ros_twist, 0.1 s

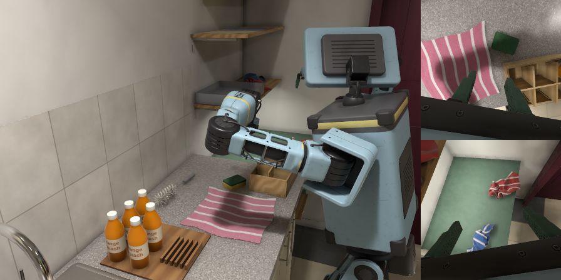R 408 -550 1284, 35 -50 -79, -82 -58 0, 110. L 433 83 1145, 17 -4 -98, -22 -98 0, 51. Base. Camera -213 1161 1659, 56 -75 -36, -81 -59 -2

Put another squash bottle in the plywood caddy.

right_twist: {linear: {x: 0.000, y: 0.000, z: 0.000}, angular: {x: 0.00, y: 0.00, z: 0.00}}
right_gripper: {position: 0.110}
left_twist: {linear: {x: 0.003, y: 0.200, z: 0.011}, angular: {x: 0.02, y: 0.03, z: 0.37}}
left_gripper: {position: 0.052}
cmd_vel: {linear: {x: 0.000, y: 0.000}, angular: {z: 0.00}}
